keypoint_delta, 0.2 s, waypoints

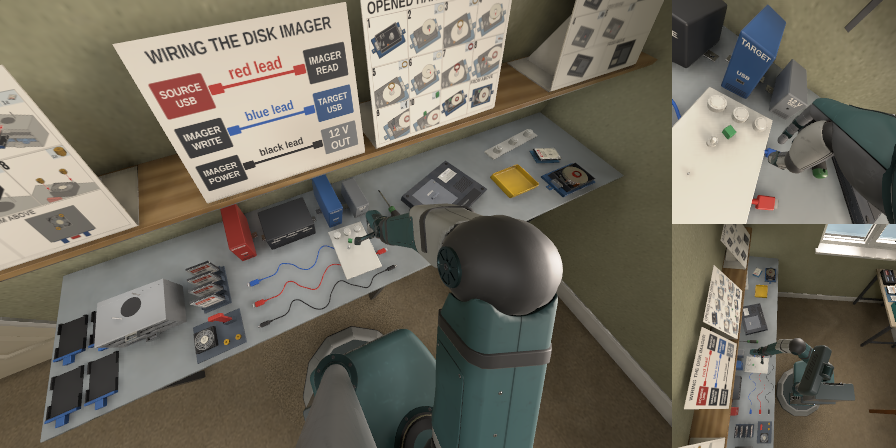R 124 735 358, 1 100 -5, -7 5 100, 8, tips 15 30 125, 15 63 125, 6 44 74. Base. Head 68 62. Camera 801, 0 88 47, 100 0 0

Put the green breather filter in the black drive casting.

R500500500501500496500501505t500500500i500501500m500500500 B468500499 E499500
